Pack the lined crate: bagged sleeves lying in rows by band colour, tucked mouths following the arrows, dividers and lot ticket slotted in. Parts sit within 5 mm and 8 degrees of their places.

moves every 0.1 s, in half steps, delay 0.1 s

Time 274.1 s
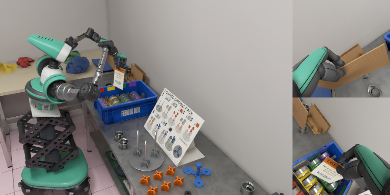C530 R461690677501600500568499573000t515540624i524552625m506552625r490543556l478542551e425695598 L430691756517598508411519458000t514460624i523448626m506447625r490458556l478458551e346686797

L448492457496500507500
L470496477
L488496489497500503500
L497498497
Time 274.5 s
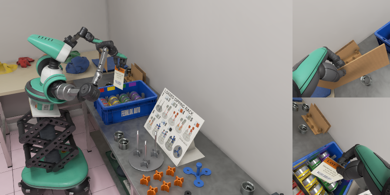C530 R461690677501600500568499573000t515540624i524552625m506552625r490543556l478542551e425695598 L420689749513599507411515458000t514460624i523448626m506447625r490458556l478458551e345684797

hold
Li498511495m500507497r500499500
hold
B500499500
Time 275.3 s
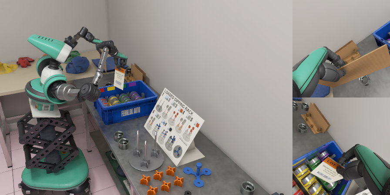C530 R463689674501600500568500573000t515540624i524552625m506552625r490543556l478542551e426695595 L421689746513599505411514457000t515460624i524449625m506446625r490457556l478458551e347684794

B500448501
B501446501
B501448500
B500454500
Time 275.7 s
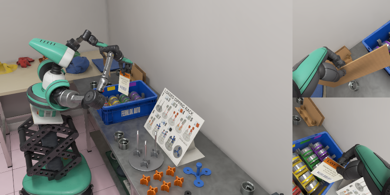C530 R475690651501600501568499573000t515540624i524552625m506552625r490543556l478542551e438695572 L433689722513599506411514458000t515460624i524449625m506446625r490457556l478458551e358684771

B500463500
B500476501
hold
hold
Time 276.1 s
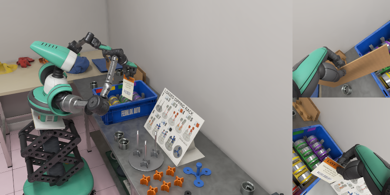C530 R480690641500600501568499573000t515540624i524552625m506552625r490543556l478542551e443695563 L438689712512599507411514457000t515460624i524449625m506446625r490457556l478458551e363684761

hold
hold
hold
hold
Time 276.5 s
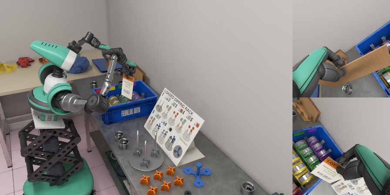C530 R479690643501600500568499573000t515540624i524552625m506552625r490543556l478542551e443695563 L437689714513599506411514457000t515460624i524449625m506446625r490457556l478458551e363684761

hold
hold
hold
hold
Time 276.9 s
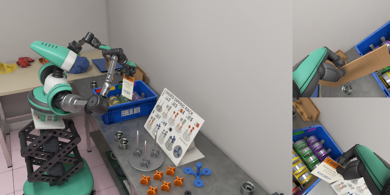C530 R479690642501600500568499573000t515540624i524552625m506552625r490543556l478542551e443695563 L437689714513599506411514457000t515460624i524449625m506446625r490457556l478458551e363684761

hold
R503500486500504500500 L501502486
R505498470500508500500 L505506470
R512498441500518500500 L509514443e524478477
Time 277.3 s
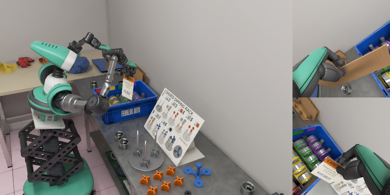C530 R480690640501600500570499571000t515540624i524552625m506552625r490543556l478542551e442696561 L438690711513599506411514457000t515460624i524449625m506446625r490457556l478458551e365683760

R517498416500526500500 L515520417e531464462
R520498394500532500500 L518522393e547460445
R522498386500534500500 L522524380e561464432
R520496402500528502500 L522524376e553454420
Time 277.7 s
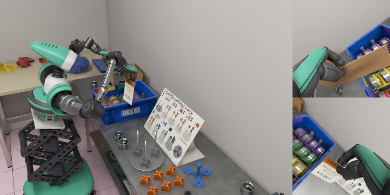C530 R483690622501600500582499557000t515540624i524552625m506552625r490543556l478542551e437698554 L441694694512599506411514457000t515460624i524449625m506446625r490457556l478458551e371678753

R515498425498522502500 L520526377e548458415
R508498457498514500500 L517528389t505479492m499508496e540464417
R504498481 L516530405e528470424
L513526435e519482445
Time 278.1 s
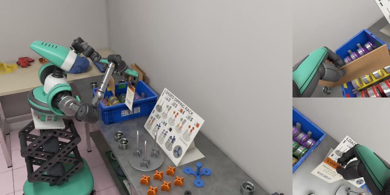C530 R485689609500600500589500545000t515540624i524552625m506552625r490543556l478542551e432701548 L444700669512599507411514457000t515460624i524449625m506446625r490457556l478458551e381669735

L507520461
L502508482
L499504494
hold
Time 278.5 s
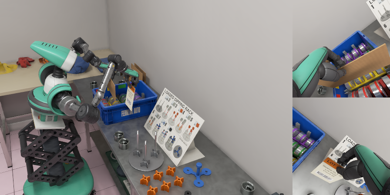C530 R486689608500600500589500545000t515540624i524552625m506552625r490543556l478542551e432701548 L446704662512599506411514457000t515460624i524448625m505446625r490457556l478458551e384667727

hold
hold
hold
hold
R500500500
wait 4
L500500500502496498500
L500506502502494498500
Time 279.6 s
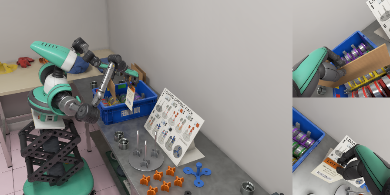C530 R486690609500600500589500545000t515540624i524552625m506552625r490543556l478542551e432701548 L446704662512599506411514457000t515460624i524448625m505446625r490457556l478458551e384667727

Rt502519493i498491497m499493497 L498512500502492500500
L498524500502490500500
L500538500502490498500
L500554502
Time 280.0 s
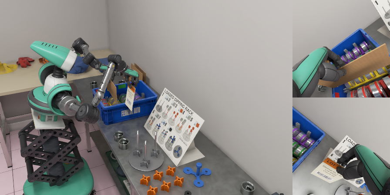C530 R486690609500600500589500545000t515540624i524552626m506552625r490543556l478542551e432701548 L446707662512599509414515452000t515460624i524448625m505446625r490457556l478458551e385667725

L500564502502496500500e512514501
L498562502e512514501
L498552500500500500500e510512500
L500538498
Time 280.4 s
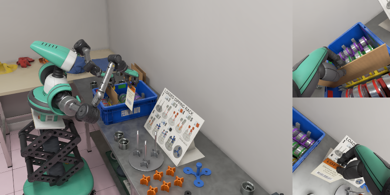C530 R486689609500600500589500545000t515540624i524552626m506552626r490543556l478542551e432701548 L446720662512599510415516450000t515460624i524448625m505446625r490457556l478458551e388670725

L500524500
hold
hold
L498498500
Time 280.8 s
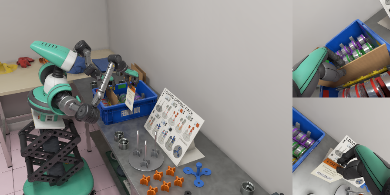C530 R486690609500600500589500545000t515540624i524552626m506552626r490543556l478542551e432701548 L446724662512599510415516450000t515460624i524448625m505446625r490457556l478458551e389672725

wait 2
L498504500
L498512498
L498522498
L500526500t504479491i496512495m500508496
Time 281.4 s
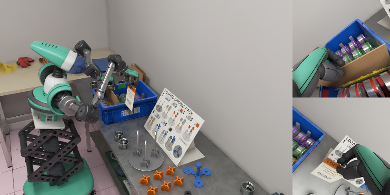C530 R486690609500600500589500545000t515540624i524552626m506552626r490543556l478542551e432701548 L446725662513599510415516450000t515460624i524448625m505446625r490457556l478458551e389672725

L500524500
L500520500
hold
hold
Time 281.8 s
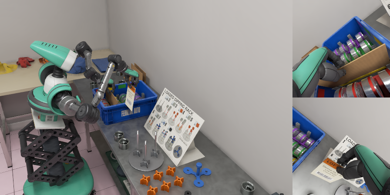C530 R486690609500600500589500545000t515540624i524552626m506552626r490543556l478542551e432701548 L446731662512599510415516450000t514460624i522448626m506446625r490457556l478458551e391674725

hold
L498510502
L498524502
L500540500
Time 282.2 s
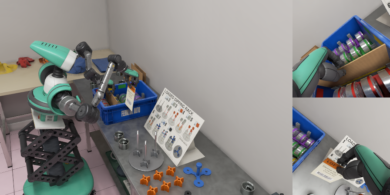C530 R486689609500600500589500545000t515540624i524552626m506552626r490543556l478542551e432701548 L445732662513599510415516450000t514460624i522448626m506446625r490457556l478458551e391674725

L500546500e510512494
L500538500
L500526500t503484494i499509497m500506498
L498512500t501495498i500503499m500502499
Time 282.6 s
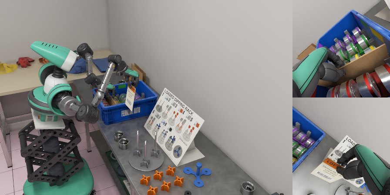C530 R486690609500600500589500545000t515540624i524552626m506552626r490543556l478542551e432701548 L446741662513599510415516450000t514460624i523448626m506446625r490457556l478458551e393677724

Lt500501500i500499500m500499500
Lt500501500
Lt500501500i500498500m500498500
Lt500502500i500498500m500498500
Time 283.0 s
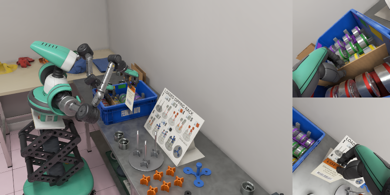C530 R486690609500600500589500545000t515540624i524552626m506552626r490543556l478542551e432701548 L445742662513599510415516450002t514462625i523446626m506444625r490457556l478458551e393677724

Ri497490496 Lt500505500i499493500m500494500r500501501l500501501
Lt501507500i500490500m500493500r500500503l500500503
Li500492500r500502506l501502505
Li501496500r500501503l500501503
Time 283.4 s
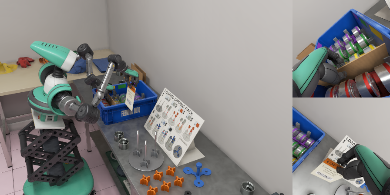C530 R486690609500600500589500545000t515540624i524551626m506552626r490543556l478542551e432701548 L445742662512599510415516450016t515468625i523437626m506438625r490458559l478459554e393677724

Lr500503504l501502505
Lr500502504
L500498500
L500490500
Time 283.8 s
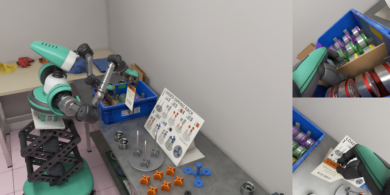C530 R486690609500600500589500545000t515540624i524551626m506552626r490543556l478542551e432701548 L445742662512599510415516450018t515470625i523437626m506437625r490461564l479461559e393677724

L500478502r500499501l500500501
L502458511r500499501
L503440523
L505430548500500498500
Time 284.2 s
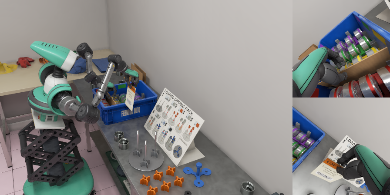C530 R486690608500600500589500545000t515540624i524551626m506552626r490543556l478542551e432701548 L446734664513599510415516450018t515470625i523437626m506437625r490460565l478461560e391675727

L509430570500502498500e452478557
L513444593501502496500
L520460607503502495500
L526484617503502495500
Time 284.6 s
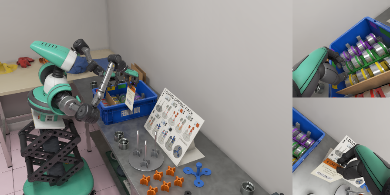C530 R486689608500600500589500545000t515540624i524551626m506552626r490543556l478542551e432701548 L449722682515598510415518451018t515470625i523437626m506437625r490460566l478461560e380673741

L531500622503504497500
L533508625503504497500e446530566
L533510625503502495500e443528559
L531510622501502494500e447532551
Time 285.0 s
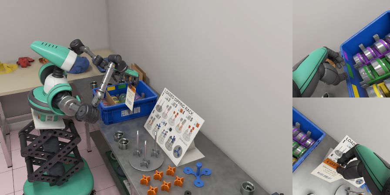C530 R486690609500600500589500545000t515540624i524551626m506552626r490543556l478542551e432701548 L456723704518598511414521454018t515470625i523437626m506437625r490460566l478461560e372678752

L531512622501502494500e452538546
L533512625503502495500e456536539
L533512625503504495500e460532532
L533510623503504495500e467530525
